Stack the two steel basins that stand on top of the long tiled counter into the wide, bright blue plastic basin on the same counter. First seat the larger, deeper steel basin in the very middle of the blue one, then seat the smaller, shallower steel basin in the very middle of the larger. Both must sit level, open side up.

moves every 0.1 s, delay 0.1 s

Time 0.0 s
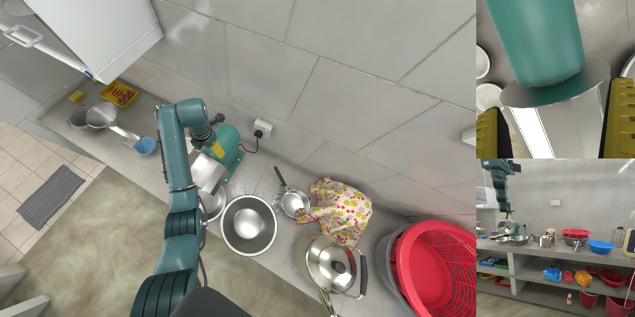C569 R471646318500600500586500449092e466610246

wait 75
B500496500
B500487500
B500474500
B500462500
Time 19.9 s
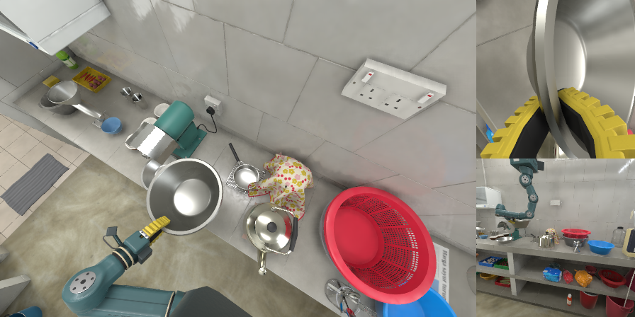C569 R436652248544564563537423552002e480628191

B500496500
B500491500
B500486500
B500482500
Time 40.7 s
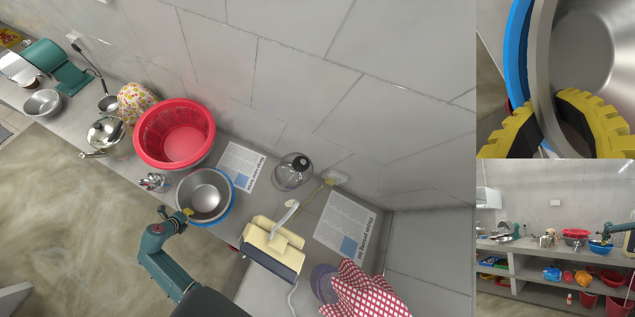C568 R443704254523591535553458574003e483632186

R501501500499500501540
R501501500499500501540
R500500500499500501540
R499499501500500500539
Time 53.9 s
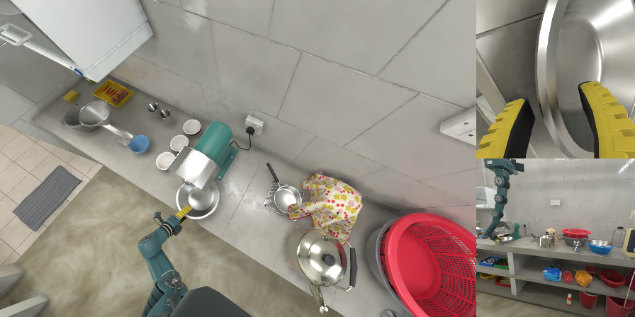C569 R434724261540571558540429559050e455630201

hold
hold
hold
hold
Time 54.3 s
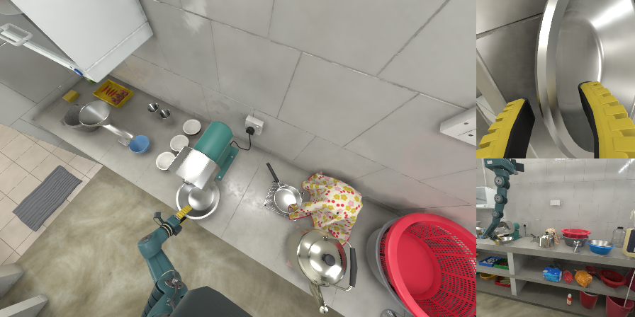C569 R434724261540571558540429559050e455630201

hold
hold
hold
R500500500500500500460
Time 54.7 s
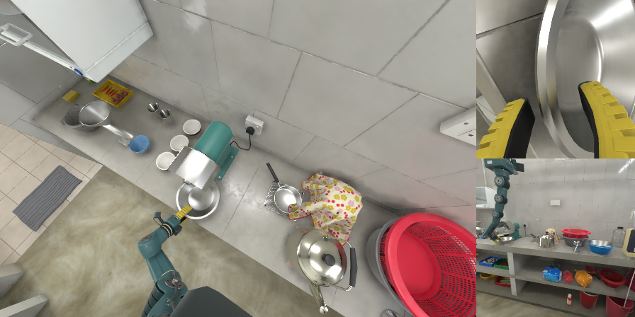C569 R434724261540571558540429559050e455630201

R500500500500500500460
R500500500500500500460
R500500500500500500462
hold
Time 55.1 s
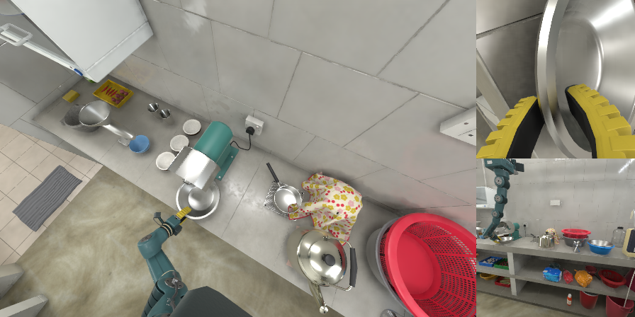C569 R434724261540571558540429559011e455630201

hold
hold
hold
R500499500
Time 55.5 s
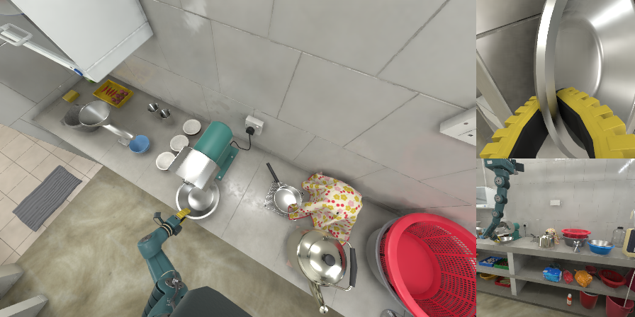C569 R434724261540571558540429559002e455630201

R500494500
R499486500
R497476497
R496469493
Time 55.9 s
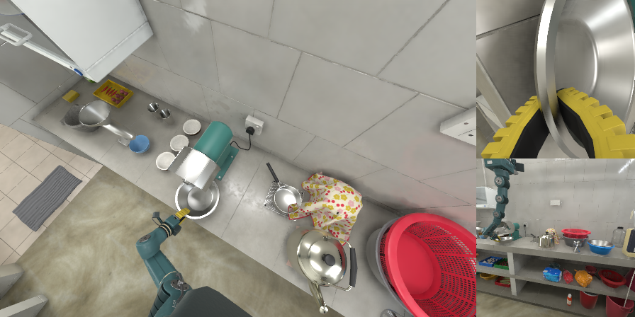C569 R434720261539571558540430559002e458631200

R490470481502500499500
R482477469503500498500
R476483458503500498500
R474486455503500498500
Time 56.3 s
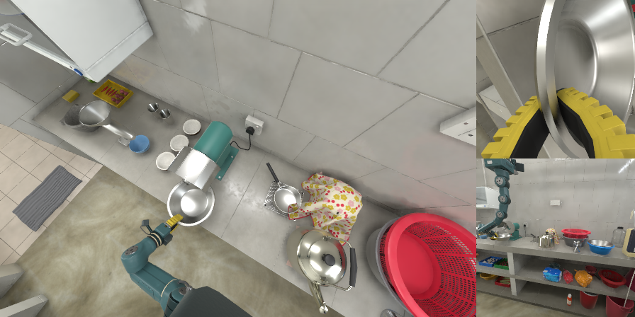C569 R428709251540570559539428558002e466632195

R475484456502500498500
R478477462502500498500
R486465476
R494454489502501499500
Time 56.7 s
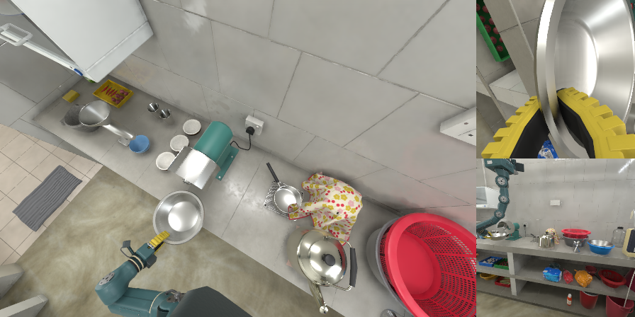C569 R418700233541567561537426556002e462631192

R498446497502501498500
R499445499503500498500
R500454501
R500465501e499490500
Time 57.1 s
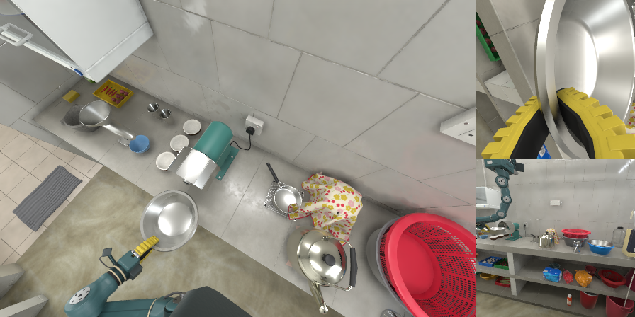C569 R418678232541567562537425556001e467630192

R499471501502501498500e496479500
R500472501e497473500
R500473501502500499500e498474500
R499476500e499477500
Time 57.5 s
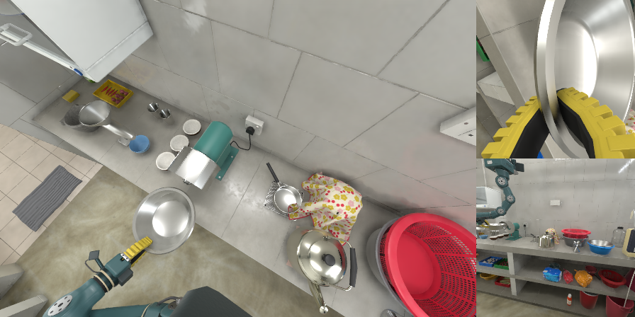C569 R418666232543565563536424554002e466623192

R499485500e499486500
R500494500e499495500
hold
hold
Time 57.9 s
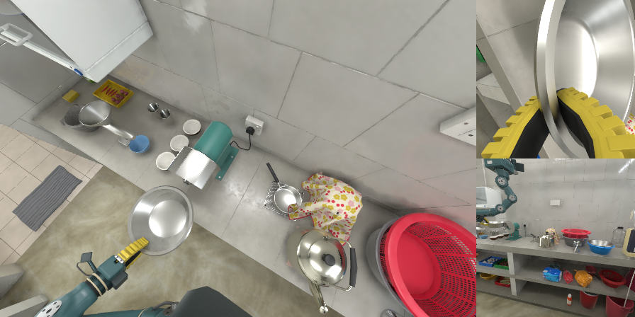C569 R418661232543565563536424554002e466616192

hold
hold
hold
hold
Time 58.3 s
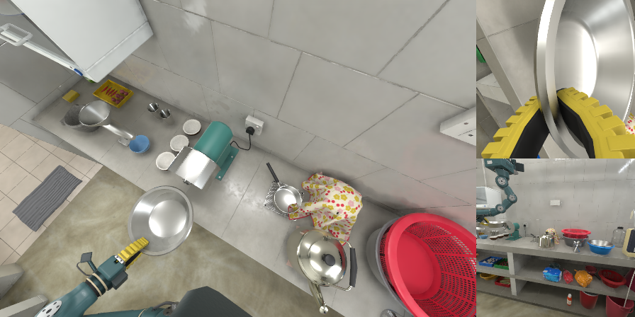C569 R418661232543565563536424554002e466616192

R500499500501500499500
hold
hold
R500500500
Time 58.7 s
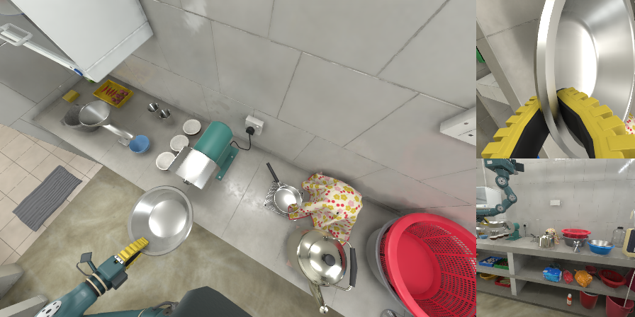C569 R418661232543564563536423554002e466616192

hold
hold
hold
hold
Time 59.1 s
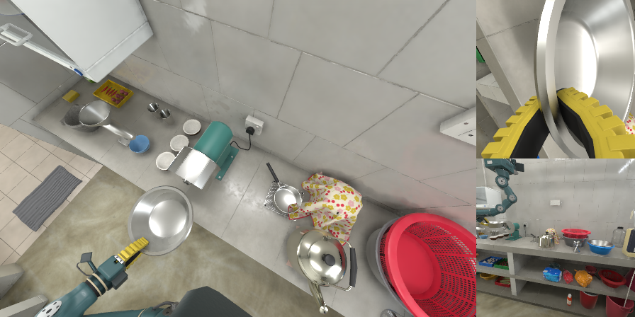C569 R418661232543564563535423554002e466616192

hold
hold
hold
hold
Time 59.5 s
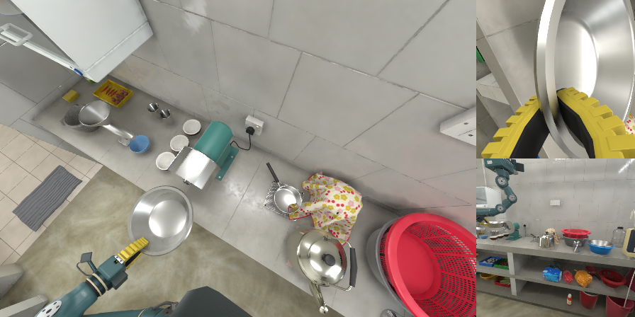C569 R418661232543564563535423554002e466616192

hold
hold
hold
B500499500
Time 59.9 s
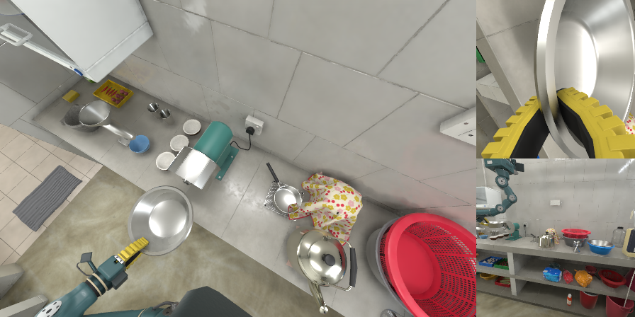C569 R418661232543564563535423554002e466616192

B500497500
B500493500
B500488500
B501484500
